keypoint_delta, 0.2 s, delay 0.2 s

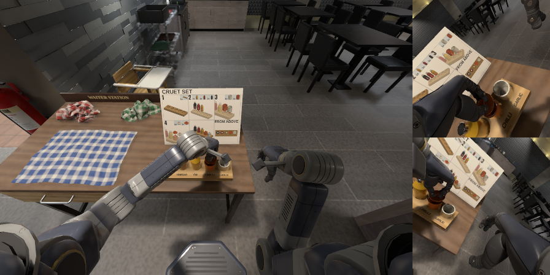R 210 477 270, 0 100 0, 1 0 100, 68, tips 15 5 124, 24 88 126, 6 89 125, -10 40 66, -22 39 60. L 22 547 365, 0 100 0, -45 0 -89, 6, tips 16 -35 124, 24 -53 126, 6 -60 125, -10 -43 56, -22 -42 51. Base. Head 0 49. Camera 1461, 0 75 66, 100 0 0

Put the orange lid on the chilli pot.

R500500500500500496500500505t500500500i500501500m500500500r500500500l500500500 L499505500500500506494500494t501485495i498506498m500508496r500501500l501500500 B500500500 E500500
